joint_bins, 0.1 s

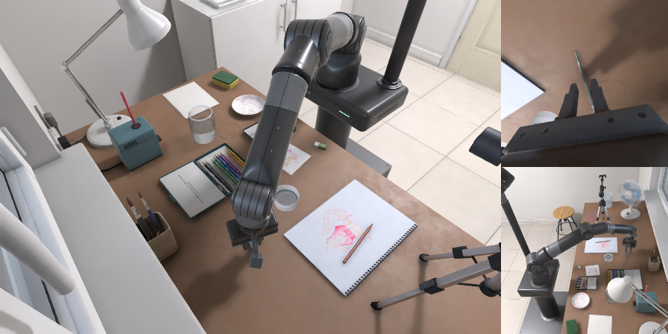R joints -23 65 10 52 -15 70 -37, 729 319 33, -5 -13 -99, 94 -34 -1, 26. Camera 962 636 754, -40 -53 -74, -78 63 -3

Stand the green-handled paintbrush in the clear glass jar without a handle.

128 129 128 128 128 126 128 59
